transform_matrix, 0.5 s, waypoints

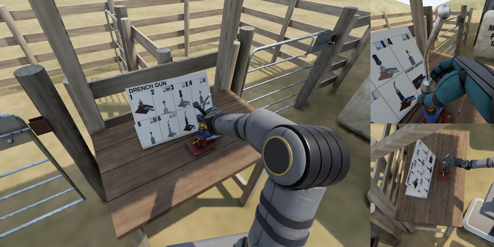R 601 -18 205, 61 40 -69, 56 -83 1, 38, tips 13 14 104, 18 64 105, 4 64 105. Base. Camera 21 147 710, 72 -11 -68, -15 -99 0
matrix: 0.566 0.558 0.607 0.601 0.387 -0.830 0.403 -0.018 0.728 0.007 -0.685 0.205; gripper: 0.038; thumb: 0.013 0.014 0.104; index: 0.018 0.064 0.105; middle: 0.004 0.064 0.105
base: 0.000 0.000 0.000

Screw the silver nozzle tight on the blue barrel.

matrix: -0.026 0.999 -0.027 0.600 0.691 0.037 0.722 -0.019 0.722 0.000 -0.691 0.204; thumb: 0.013 0.013 0.105
